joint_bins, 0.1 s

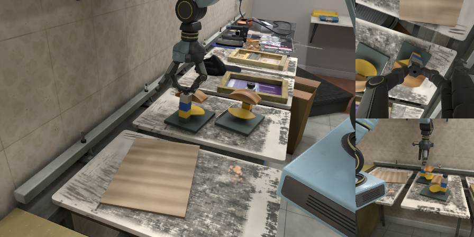R joints 17 30 25 107 -16 46 -26, 686 44 168, 0 0 -100, 75 66 0, 26, tips 0 -25 176, 30 102 174, 0 24 177, -30 101 174. Torso joints 480. Camera -29 752 600, 63 -59 -49, -67 -75 4

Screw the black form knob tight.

121 127 119 128 135 127 159 19 128 128 128 128 128 128 128 128 128 128 128 128 128
